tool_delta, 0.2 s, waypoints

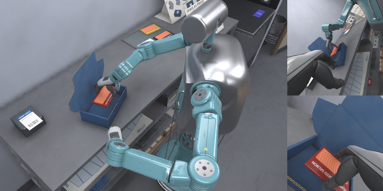R -188 940 880, -1 100 0, -94 -1 33, 85, tips 15 -2 125, 21 98 126, 4 98 125. L -100 877 545, -8 97 24, 24 25 -94, 45, tips 15 -16 125, 21 -77 125, 5 -77 125. Base. Camera 1040, 1 73 68, 100 -2 0

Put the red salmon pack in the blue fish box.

R500501551500500500486t500516501i500489501m500495500 L500500499500499500499t499500500i500500500m500500500 B500501500
